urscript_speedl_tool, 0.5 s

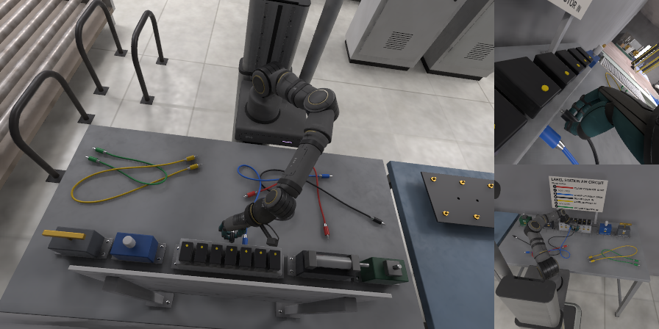R 40 770 214, 0 99 -12, -100 0 3, 10, tips 13 28 104, 20 51 105, 4 51 104. Base. Camera 825, 9 85 52, 99 -11 0

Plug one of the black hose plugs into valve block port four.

speedl(in_tool([0.008, 0.000, 0.002, 0.00, 0.00, 0.00]), a=5)
rq_move(255)
set_thumb([0.000, 0.016, -0.009])
set_index([0.000, -0.010, -0.004])
set_middle([-0.001, -0.008, -0.004])
set_base([0.000, 0.000, 0.000])
